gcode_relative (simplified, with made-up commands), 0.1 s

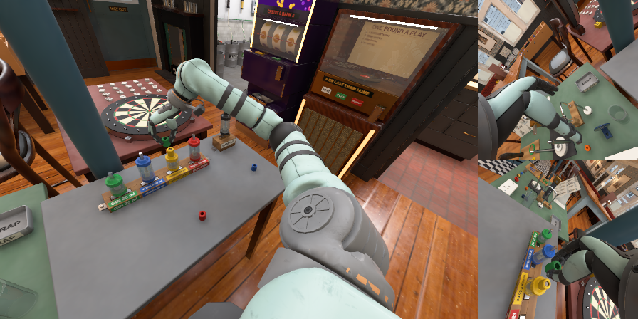R 528 -297 183, -1 0 -100, 58 81 -1, 13, tips 12 26 104, 18 52 105, 4 52 105. L 516 205 284, 0 0 -100, -100 0 0, 81, tips 13 10 103, 18 -89 104, 3 -90 105. Base. Head -52 37. Camera 118 -69 515, 40 -63 -67, -78 -61 11

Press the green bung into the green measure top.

T1 G91 G1 X7.2 Y21.3 Z1.7 A0.0 B0.0 C2.0 S0.5
T1 M100 (thumb) -0.1 -1.6 0.5
